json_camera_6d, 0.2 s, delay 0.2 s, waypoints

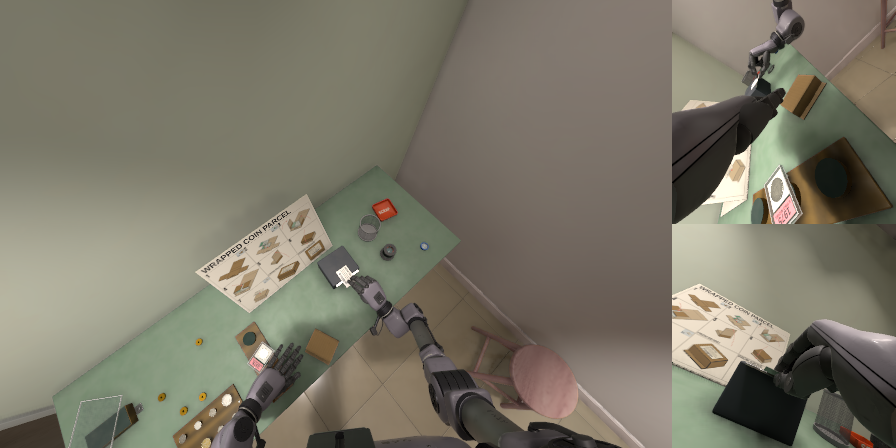R 59 225 873, -66 -36 66, -25 -73 -64, 0, tips 15 40 123, 21 51 125, 5 52 125, -11 40 63, -27 38 56. L -195 502 764, -11 16 98, -70 68 -19, 28, tips 55 -104 75, 30 -140 101, 5 -153 103, -20 -145 97, -44 -122 86. Base. Camera 1834, 0 -41 -91
{"right": {"position": [0.059, 0.225, 0.873], "rotation": [-0.708, 0.587, -0.391, -0.246, -0.725, -0.643], "gripper": 0.000, "thumb": [0.015, 0.040, 0.123], "index": [0.021, 0.051, 0.125], "middle": [0.005, 0.052, 0.125], "ring": [-0.011, 0.040, 0.063], "little": [-0.027, 0.038, 0.056]}, "left": {"position": [-0.195, 0.502, 0.764], "rotation": [0.701, 0.712, -0.036, -0.704, 0.685, -0.188], "gripper": 0.028, "thumb": [0.055, -0.104, 0.075], "index": [0.030, -0.140, 0.101], "middle": [0.005, -0.153, 0.103], "ring": [-0.020, -0.145, 0.097], "little": [-0.044, -0.122, 0.086]}, "base": [0.000, 0.000, 0.000]}

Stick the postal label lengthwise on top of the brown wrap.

{"right": {"position": [0.062, 0.225, 0.863], "rotation": [-0.702, 0.594, -0.393, -0.251, -0.722, -0.644], "gripper": 0.000, "thumb": [0.016, 0.051, 0.119], "index": [0.020, 0.044, 0.122], "middle": [0.005, 0.047, 0.122], "ring": [-0.011, 0.041, 0.058], "little": [-0.027, 0.039, 0.053]}, "left": {"position": [-0.195, 0.503, 0.768], "rotation": [0.702, 0.711, -0.041, -0.704, 0.684, -0.190], "gripper": 0.029, "thumb": [0.056, -0.104, 0.075], "index": [0.031, -0.143, 0.098], "middle": [0.005, -0.153, 0.102], "ring": [-0.020, -0.145, 0.097], "little": [-0.045, -0.123, 0.084]}, "base": [0.000, 0.000, 0.000]}
